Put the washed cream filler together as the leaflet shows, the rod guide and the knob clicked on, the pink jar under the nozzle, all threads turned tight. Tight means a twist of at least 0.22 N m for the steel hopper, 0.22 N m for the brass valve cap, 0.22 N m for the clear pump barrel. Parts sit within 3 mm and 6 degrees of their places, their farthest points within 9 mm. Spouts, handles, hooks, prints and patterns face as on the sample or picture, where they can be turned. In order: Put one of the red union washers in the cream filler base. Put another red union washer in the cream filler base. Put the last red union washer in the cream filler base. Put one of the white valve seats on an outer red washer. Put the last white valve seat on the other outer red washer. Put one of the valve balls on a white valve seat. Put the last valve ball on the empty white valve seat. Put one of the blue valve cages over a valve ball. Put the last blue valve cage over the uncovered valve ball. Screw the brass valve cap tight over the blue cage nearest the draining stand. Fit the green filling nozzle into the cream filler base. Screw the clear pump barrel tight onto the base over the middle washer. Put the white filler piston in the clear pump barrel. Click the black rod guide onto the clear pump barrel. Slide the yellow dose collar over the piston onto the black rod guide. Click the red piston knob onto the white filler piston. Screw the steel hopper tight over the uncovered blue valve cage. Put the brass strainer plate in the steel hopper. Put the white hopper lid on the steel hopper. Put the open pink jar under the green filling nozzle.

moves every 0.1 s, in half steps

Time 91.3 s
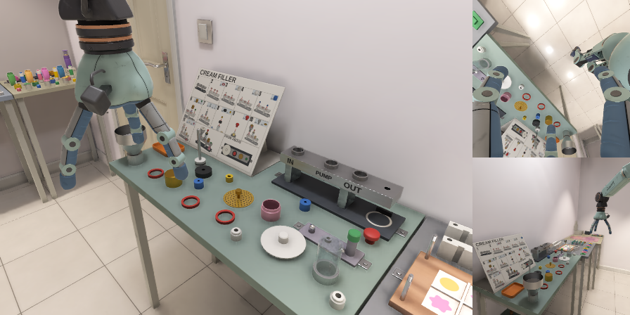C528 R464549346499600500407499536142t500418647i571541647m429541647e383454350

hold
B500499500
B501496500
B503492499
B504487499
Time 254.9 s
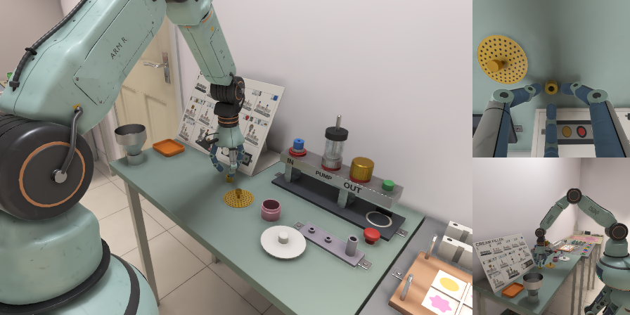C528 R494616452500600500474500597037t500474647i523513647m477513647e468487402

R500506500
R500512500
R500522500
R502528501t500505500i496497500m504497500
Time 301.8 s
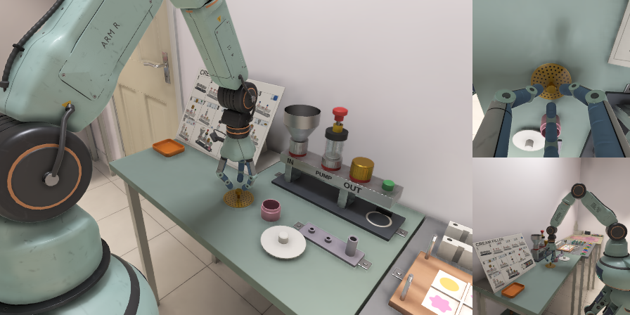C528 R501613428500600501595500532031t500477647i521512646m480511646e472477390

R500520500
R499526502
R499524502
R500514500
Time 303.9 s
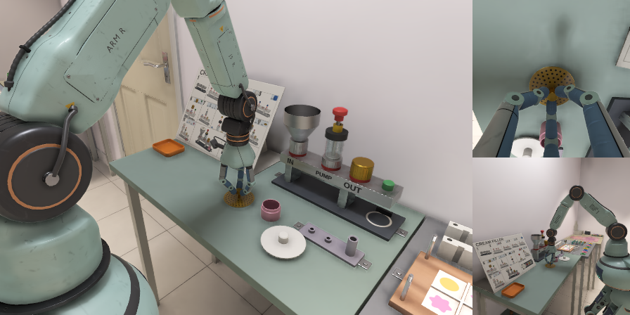C528 R501617429500600501595500532013t500487647i514508646m487508647e473480392

R502440501500490500500
R504416502500480500500
R507398503498466499500t500507497i491495496m509494495
R511392505498456499500t500508496i490495495m510493494
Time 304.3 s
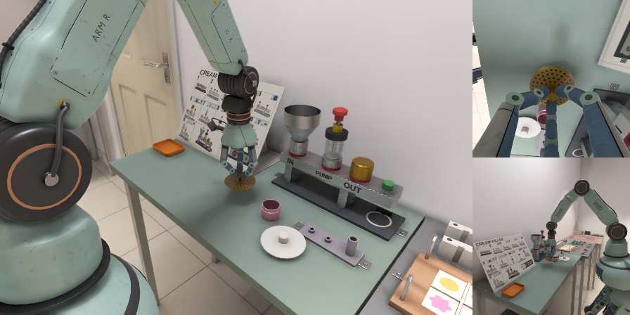C528 R502601429500600501589499546013t500487647i514508646m486508647e468471384

R517392507498448499500i489494495m511493494
R522394510499444502500
R530396515499440502500m512493494
R538398519498438499500
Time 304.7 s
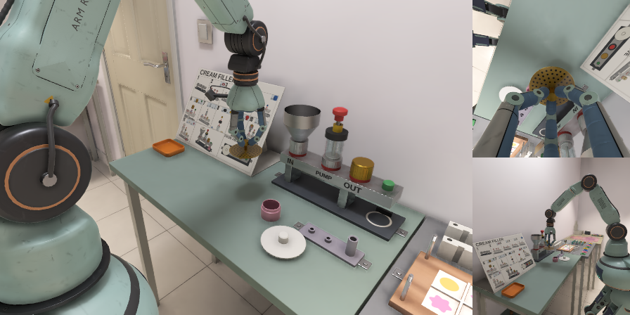C528 R507578431499600501563500577013t500488647i513508646m486508646e463464376

R547404522498436499500
R554412526498436499500
R566422533500436500500
R577436540500440500500
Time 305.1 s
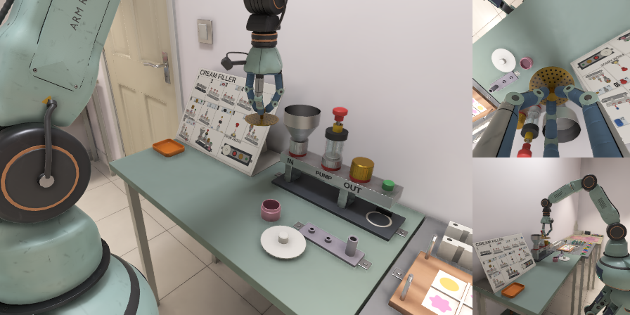C528 R518559437499600500521500598013t500488647i513508646m486508647e465464375

R588452544500444500500
R589472545499450497500
R590494543499458497500
R583510540501468498500
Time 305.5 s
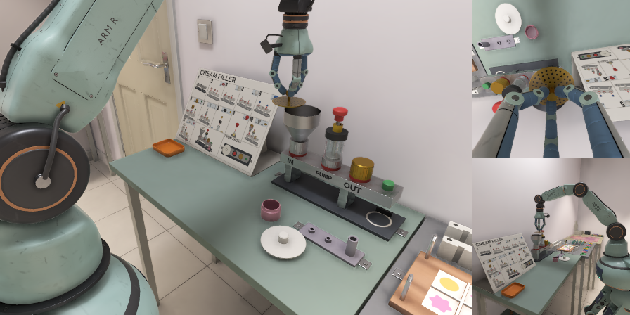C528 R537552446499600499484500599013t500488647i513508646m486508647e478476384

R557520529503482499500
R530520515501494498500
R510512507501498498500
hold
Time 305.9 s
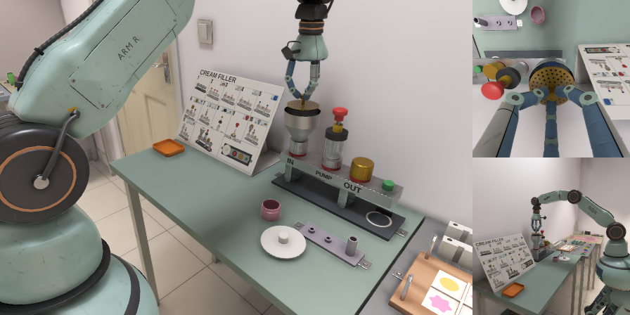C528 R546556451499600500475500597013t500488647i513508646m486508647e485485389

hold
hold
R501508498
R501516498
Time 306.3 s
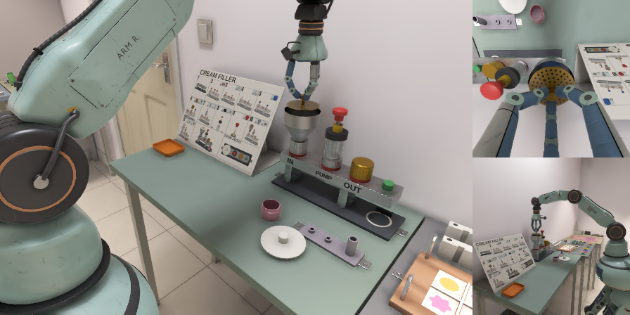C528 R546557451500600500475500597013t500488647i513508646m486508647e485485389

R501520498
R501520498
R500524500
R500528500
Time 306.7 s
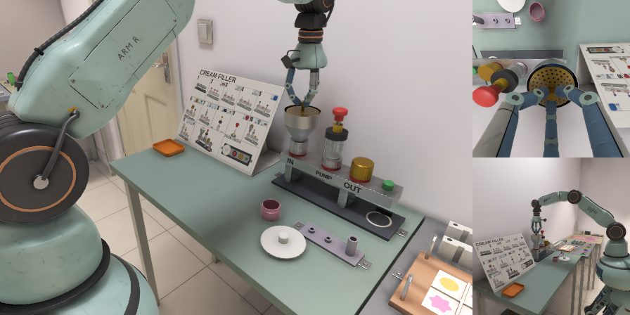C528 R546561450500600500475500597013t500488647i513508646m486508647e485485389

R500532500
R500530500
R500526500
R500520500
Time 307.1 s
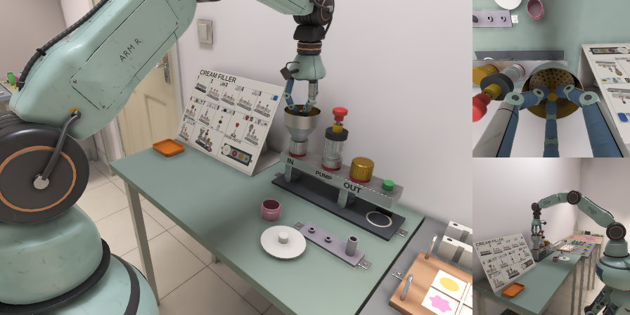C528 R546568450500600500475500597013t500488647i513508646m486508647e486487390

R500512500
hold
hold
hold
Rt500504498i494497497m506497497
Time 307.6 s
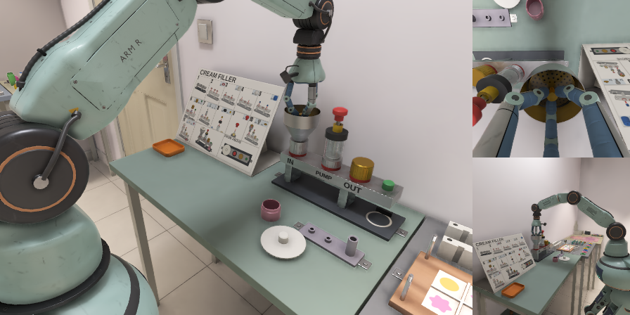C528 R546569450500600500475500597013t500487647i513507646m487508647e486487390

R500498500t500499500i499500500m500500501
Rt500498500i502501500m498501500
R500496500t500496500i504502500m497502500
R500488500t500493500i505503500m495503499
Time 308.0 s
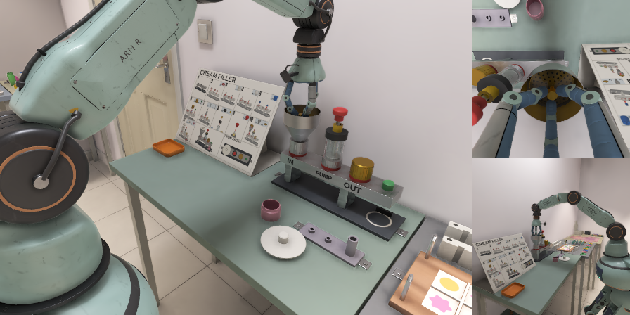C528 R546569450500600500475500597019t500484647i516509647m484509647e486487390

R499476497m497502500
R496456485t500497500i501501500
R490444467t500495500i503502500m496502500
R481460437t500494500i504503500m495503500
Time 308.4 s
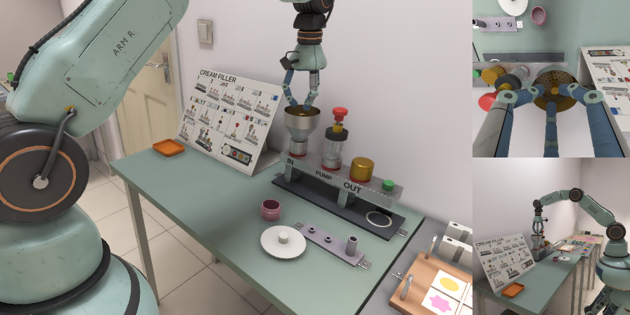C528 R544560445500600501475500597029t500477647i520511647m480511647e483482387

R475490411
R474512399
R475524402
R473534406
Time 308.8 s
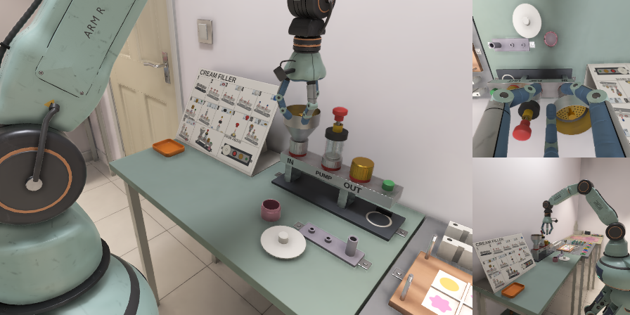C528 R539563424500600501475499597037t500473647i523513647m477513647e476469374

R473542410
R474550408
R476554414
R478562419
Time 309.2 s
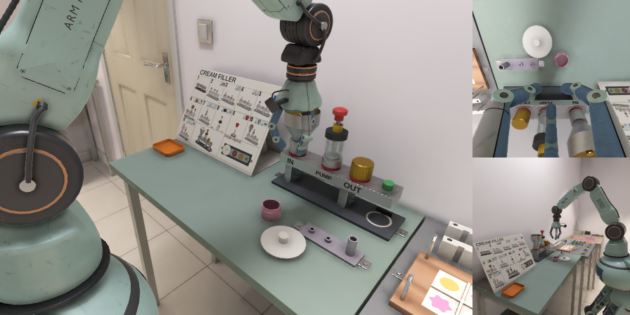C528 R533574405500600501475499597037t500473647i523513647m477513647e471463367

R480568426
R482576431
R485582439
R487590449
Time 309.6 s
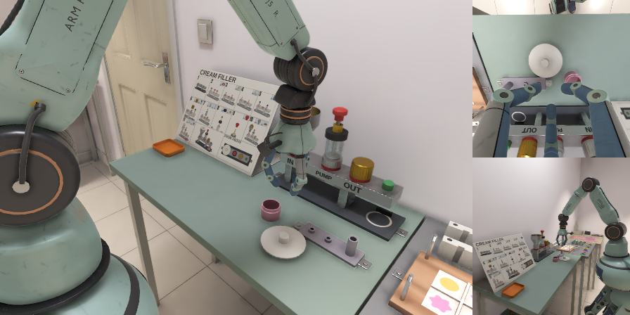C528 R529591391500600501475499597037t500473647i523513647m477513647e475463365

R489592460498500499500
R491592470
R495582482
R498564490
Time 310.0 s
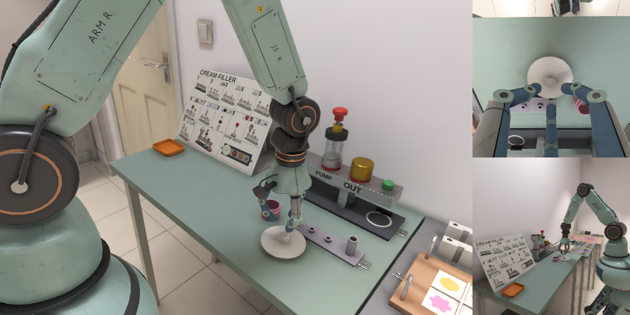C528 R528610385500600500475500597037t500473647i523513647m477513647e485471368

R499538497
R500516500
hold
R500500500
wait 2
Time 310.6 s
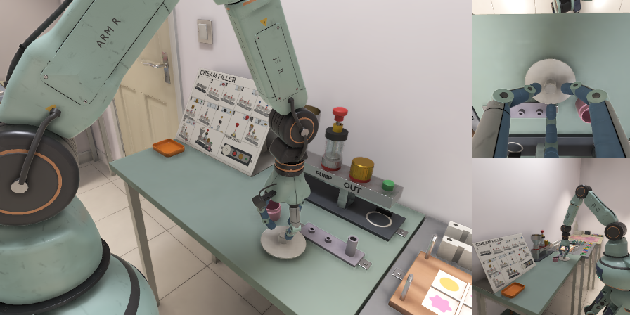C528 R527613385500600500475500597037t500473647i523513647m477513647e488474370

R501506498
R501512498
R501522498
R501528498t500506500i495497500m505497500
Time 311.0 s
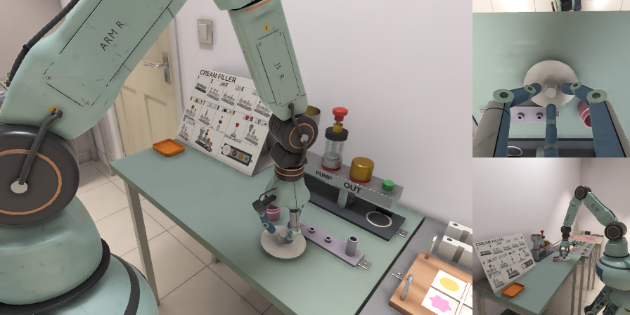C528 R528617384500600500475500597037t500473647i523513647m477513647e489476370

R501526498
R501516498t500506500i495497500m505497500
R500508500t500506500i495497500m505497500
Rt500506500i495497500m505497500
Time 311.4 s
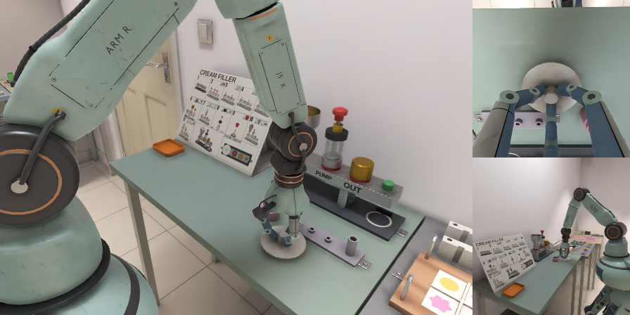C528 R528620384500600500475500597023t500481647i517510647m483510647e492478371

Rt500506500i495497500m505497500
Rt500502499i497498499m502499499
Rt500506497i492495496m507496496
Rt500510495i487492493m512493493
R502498501t500512494i485491491m515491492
R502486501m514492492
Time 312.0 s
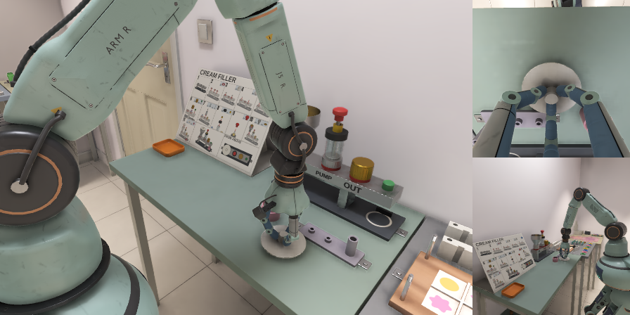C528 R528619384500600500475500597019t500483647i515509647m485509647e492478371

R500468500
R500442504
R500418509
R504402517
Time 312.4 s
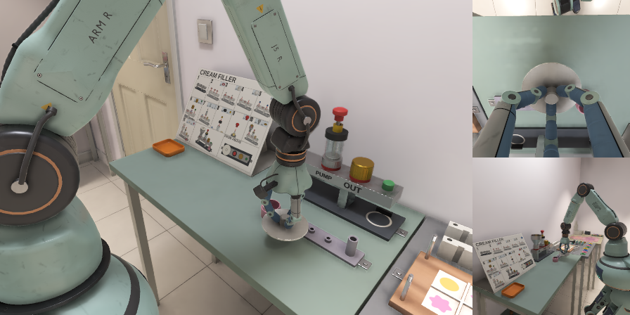C528 R528605386500600500475500597019t500483647i515509647m485509646e485471368

R507398525
R509398534
R512400542
R513406551
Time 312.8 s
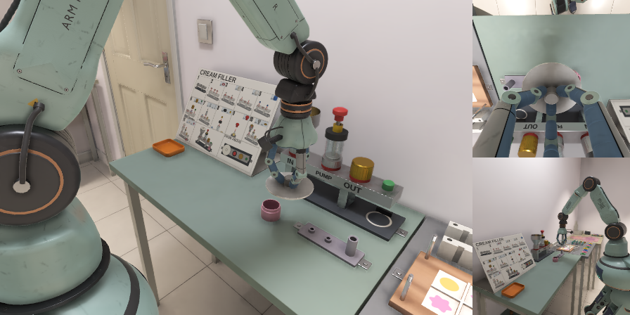C528 R530583394500600500475500597019t500483647i515509647m485509646e473463364

R516412559
R518418569
R520422574
R522432579
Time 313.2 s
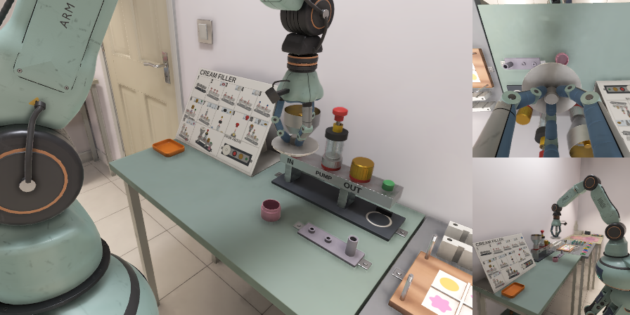C528 R534566409500600500475500597019t500483647i515509647m485509646e470462365

R522440586
R524448591
R526452596
R527462599
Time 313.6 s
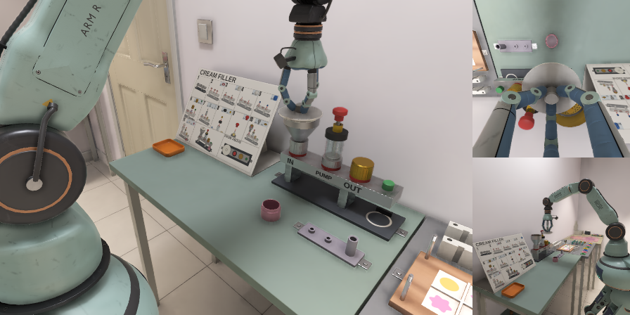C528 R540554429500600499475501597019t500483647i515509647m485509646e474467373

R526472601
R526488596
R524502586
R518514560
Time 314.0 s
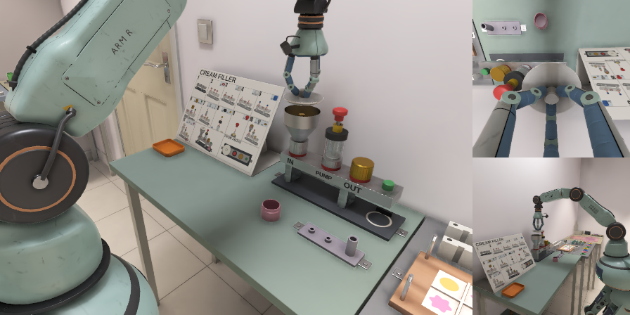C528 R545553448500600499475501597019t500483647i515509647m485509646e483481386

R511518531
R504512511
hold
hold
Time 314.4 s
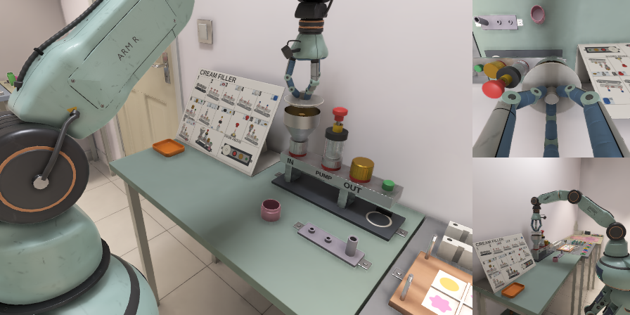C528 R546555451500600500475500597019t500483647i515509647m485509646e485485389

hold
R500510500
R498520499
R498524499
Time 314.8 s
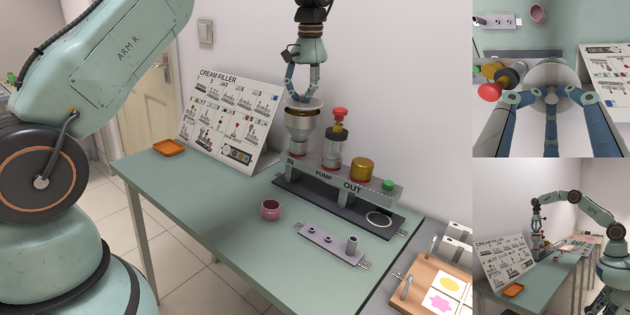C528 R545558451500600500475500597019t500483647i515509647m485509646e485485389

R500522500
R500520500
R500516500
R500510500
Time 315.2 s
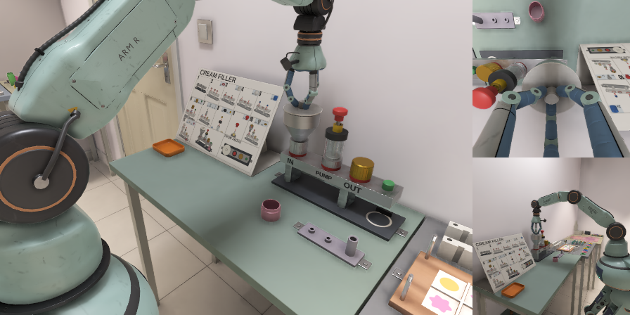C528 R545562451500600500475500597019t500483647i515509647m485509646e485486389

hold
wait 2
Rt500506497i493495496m507496497
R500498500t500501500i499500500m501500500
R500496500t500498500i502501500m498501500
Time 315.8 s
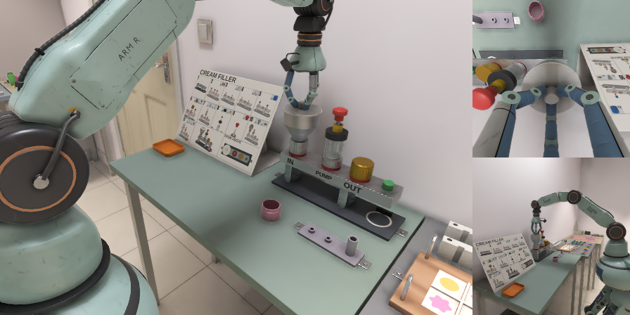C528 R545562451500600500475500597020t500483647i516509647m484509647e485486389

R500494500t500496500i503502500m496502500
R497486497t500493499i506503499m494503499
R494476489t500498500i501500500m499501500
R480464465500502500500t500489500i510505500m490506500
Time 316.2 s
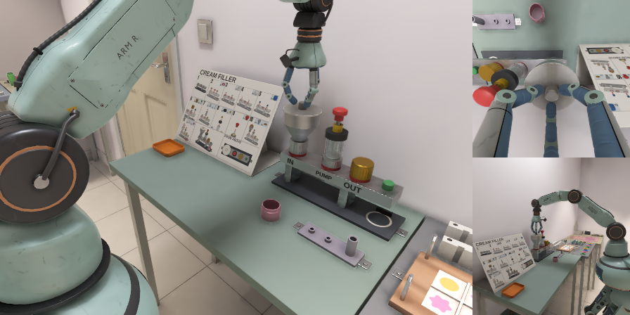C528 R545559450500600500475500597030t500477647i520512647m480512646e484484388

R467458440t500482500i515509500m485509500
R454478419500504500500m486508500
R449508406500506500500
R451538411499508502500t500497500
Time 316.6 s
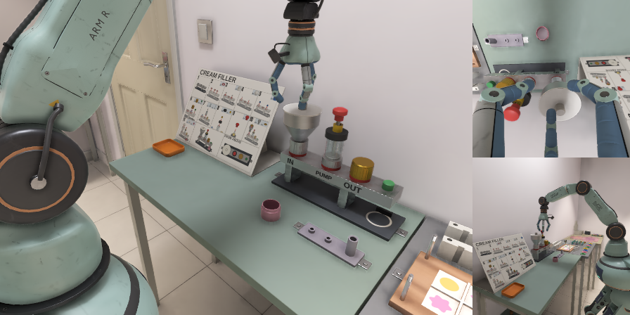C528 R536555433501600501478500598063t500460647i534520647m466519647e474469376

R456560420499508502500
R461578429499508502500
R465588439500508500500
R471598451498508499500
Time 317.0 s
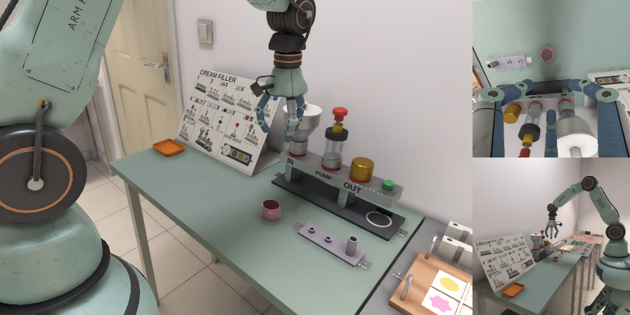C528 R527571418500600501484499599065t500459647i535520647m465520647e469463370

R480602461497508501500
R486606472499508502500
R488608477500506500500
R491604485500506500500
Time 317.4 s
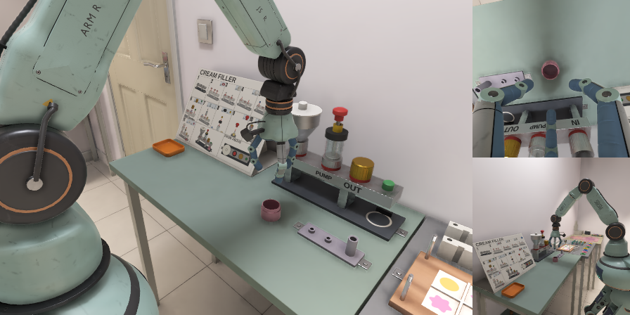C528 R524594411500600500490500599065t500459647i535520647m465520647e475468374

R494594493
R497572497501502498500
R499546497
R500518500
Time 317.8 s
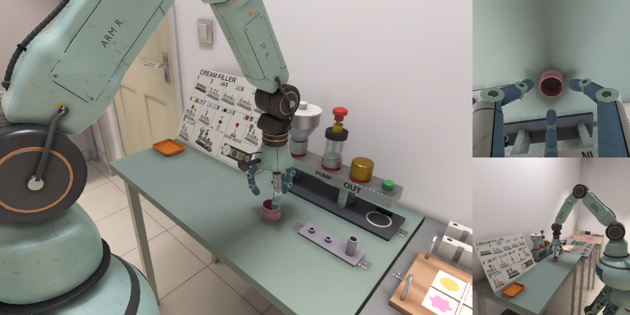C528 R523610410500600500492500600065t500459647i535520647m465520647e482475380

R500506500
hold
hold
R500508500
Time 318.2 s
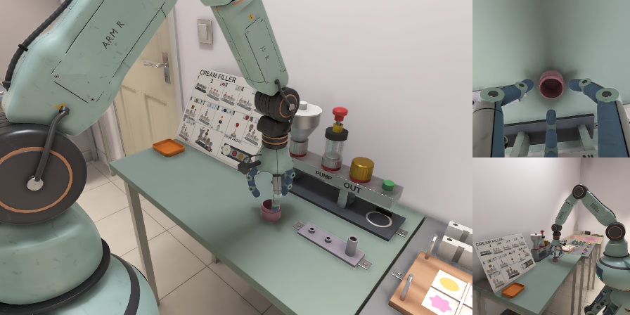C528 R523611410501600500492500600065t500459647i535520647m465520647e482476380

R500518500
R500528500
R500536500t500505500i496497500m504497500
R500534500
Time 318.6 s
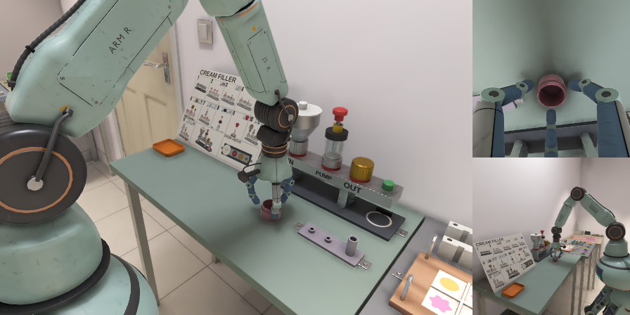C528 R523617410501600500492500600061t500462647i533519647m467519647e485479382

R502522501t500505500i495497500m504497500
R500510500t500505500i495497500m505498500
Rt500505500i495497500m505498500
Rt500505500i495497500m505498500
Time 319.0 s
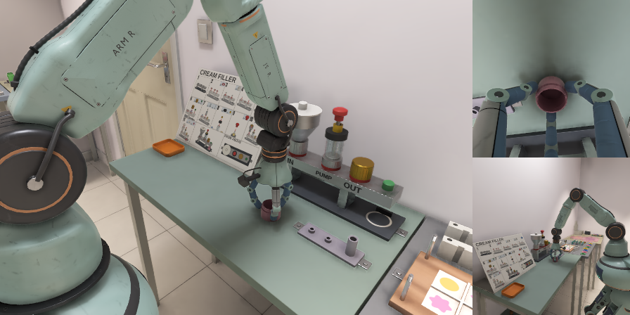C528 R523619410501600500492500600049t500468647i528516647m472516647e486481383

Rt500505500i495497500m504497500
Rt500503499i496498499m503498499
Rt500506498i492496497m507496497
R501500498t500509496i488493495m512493495
R501490492t500509497
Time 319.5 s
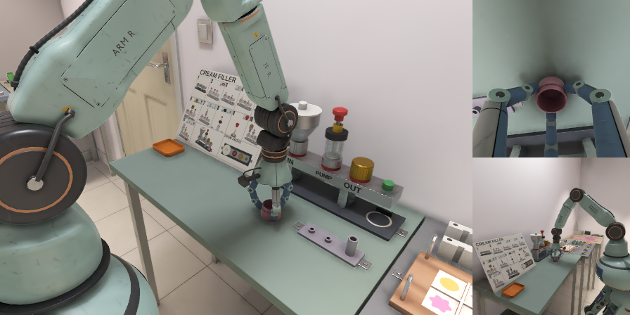C528 R523619409501600500492500600046t500469646i526515647m473516646e486481383

R503478482
R512462462500502500500
R522452440
R538446427499504502500
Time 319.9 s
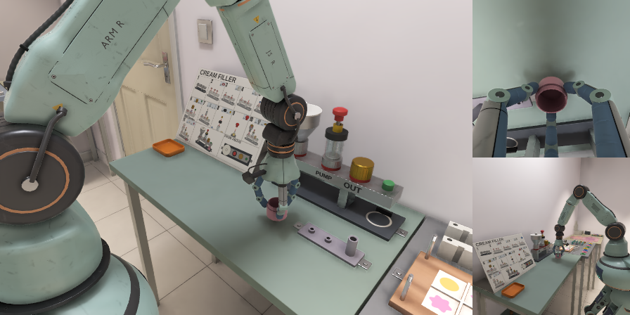C528 R526610400501600501493499600046t500469646i526515647m473516646e485476377

R553446427
R570450434498504499500
R581456444498506499500
R588464457500506500500
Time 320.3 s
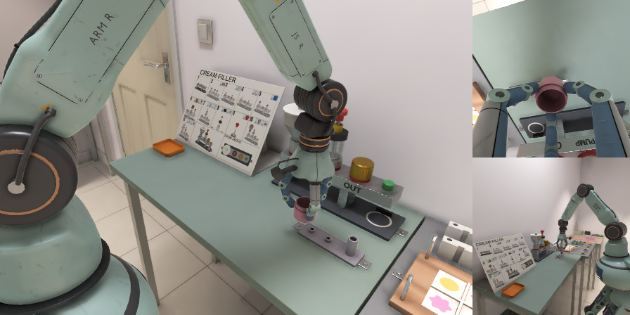C528 R542600386500600501497499600046t500469646i526515647m473516646e487472367

R598468466500506500500
R602478476498506499500
R607486485498508499500
R605498493
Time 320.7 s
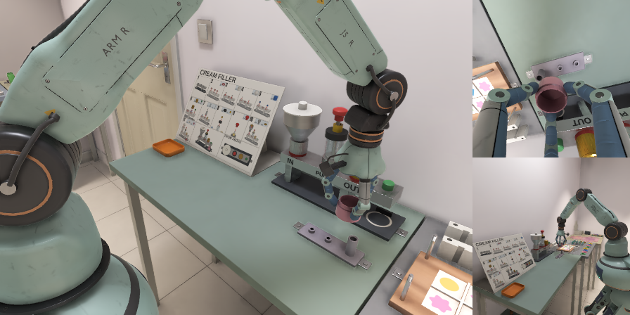C528 R564596382499600500502500600046t500469646i526515647m473516646e496478363

R604510501501506498500
R599530508501506498500
R590548513499506497500
R571568511
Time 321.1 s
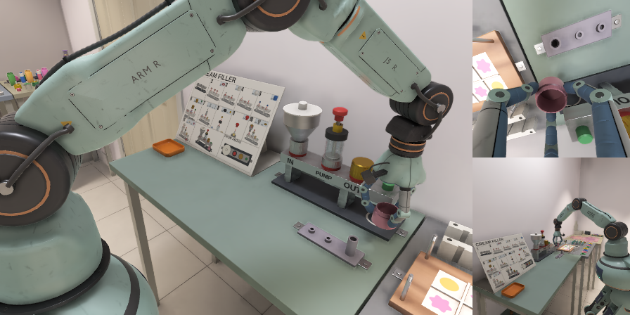C528 R585604383500600500506500600046t500469646i526515647m473516646e510495364

R548574510501502498500
R524560506
R507540503
R501520503
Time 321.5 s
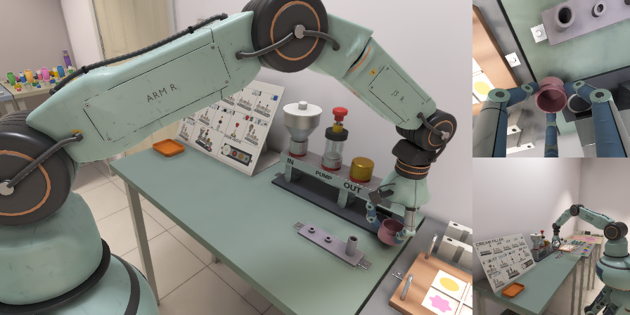C528 R589615384500600500506500600046t500469646i526515647m473516646e516508365

hold
hold
hold
R502500510
R504502521
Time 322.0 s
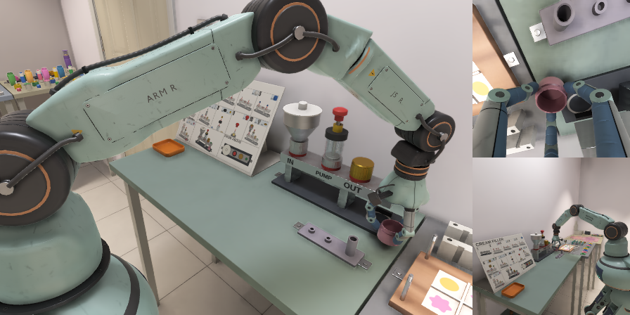C528 R589615385500600500506500600046t500469646i526515647m473516646e517508365

R504504530
R504506530
R504510521
R502510512
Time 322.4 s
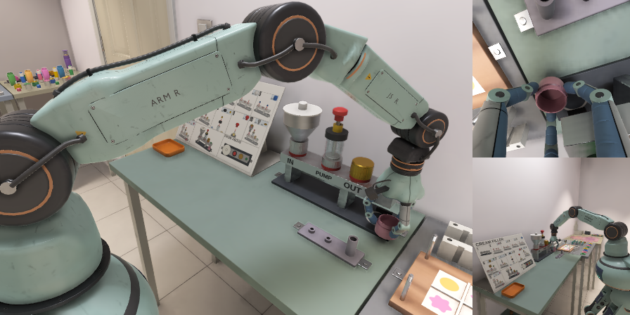C528 R590617391500600500506500600046t500469646i526515647m473516646e517512368

R500506504
hold
R500502500
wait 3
Rt500504498i495497498m505497498
Rt500499500i499500500m501500500
Rt500498500i502501500m498501500
Rt500496500i503502500m497502500
